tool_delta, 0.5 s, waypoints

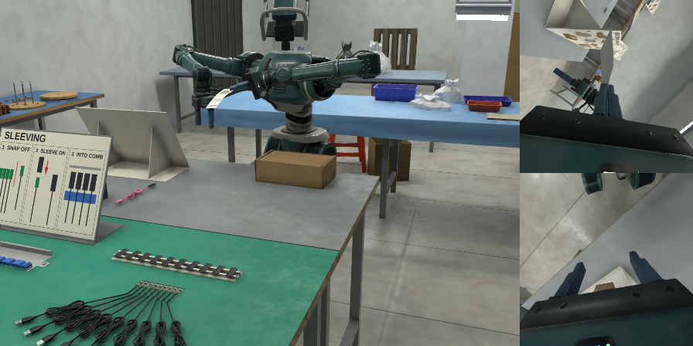R -242 469 2158, 1 100 1, 66 0 -75, 80. L -107 298 1983, -94 25 23, -31 -91 -27, 0. Base. Camera 1436, -1 31 95, 100 2 0

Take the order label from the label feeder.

R500500500500500500500 L500500500500500500500 B406567642
